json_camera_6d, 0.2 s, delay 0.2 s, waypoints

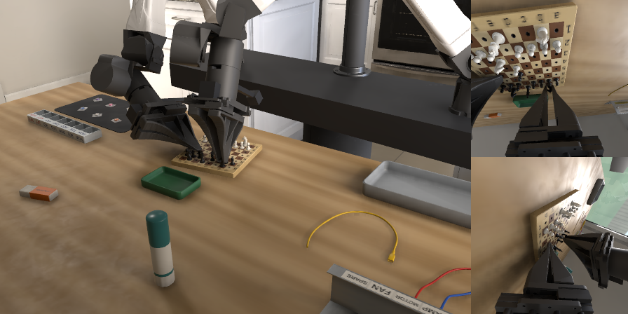R -76 -22 864, 56 74 -37, 46 -65 -60, 0. L -23 -2 798, -14 99 -5, 90 11 -42, 10. Camera 1159, -3 -90 -44
{"right": {"position": [-0.076, -0.022, 0.864], "rotation": [0.689, -0.168, 0.705, 0.457, -0.654, -0.603], "gripper": 0.000}, "left": {"position": [-0.023, -0.002, 0.798], "rotation": [0.406, 0.101, 0.908, 0.903, 0.109, -0.416], "gripper": 0.010}}

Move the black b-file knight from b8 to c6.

{"right": {"position": [-0.076, -0.022, 0.864], "rotation": [0.691, -0.174, 0.702, 0.456, -0.648, -0.610], "gripper": 0.000}, "left": {"position": [-0.023, -0.011, 0.794], "rotation": [0.408, 0.101, 0.907, 0.902, 0.109, -0.418], "gripper": 0.000}}
